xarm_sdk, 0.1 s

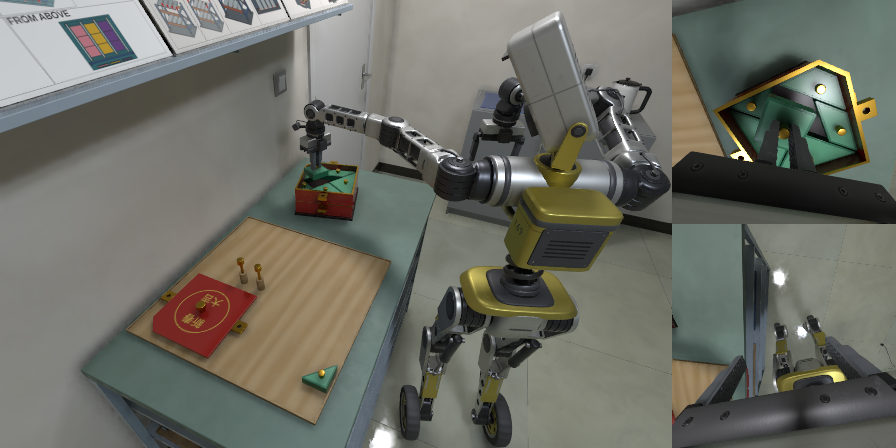R 275 52 1153, 0 0 -100, 0 -100 0, 110. L 442 616 1014, -1 0 -100, 74 -68 -1, 15. Base. Camera -727 479 1664, 78 4 -62, 6 -100 2
right.set_servo_cartesian([274.6, 52.4, 1153.0, -180.0, 0.0, 0.0])
right.set_gripper_position(850)
left.set_servo_cartesian([441.6, 615.5, 1014.0, -179.7, 0.3, 47.5])
left.set_gripper_position(113)
base.move(0.0, 0.0, 0.0)

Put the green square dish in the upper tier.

right.set_servo_cartesian([274.4, 52.2, 1153.1, -180.0, 0.0, 0.0])
left.set_servo_cartesian([449.0, 617.7, 1015.0, -180.1, -0.1, 47.5])
left.set_gripper_position(4)
